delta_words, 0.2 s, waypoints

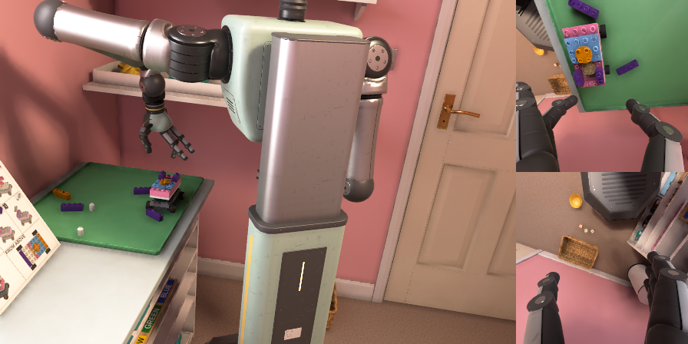R 136 624 1436, 0 100 0, -94 0 -33, 126, tips 0 -75 145, 23 74 147, 0 74 147, -23 74 147. L -273 541 1371, 8 98 16, -94 2 34, 73, tips 0 46 145, 23 -101 131, 0 -44 147, -23 -102 129. Base. Camera 716, 3 39 92, 100 -9 0

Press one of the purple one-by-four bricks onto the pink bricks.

R right 0 tipaway 0 L left 7 down 5 away 2 tipnear 1 cw 17 tipleft 1t500499499i500498498m500500500r500500500 B500500500
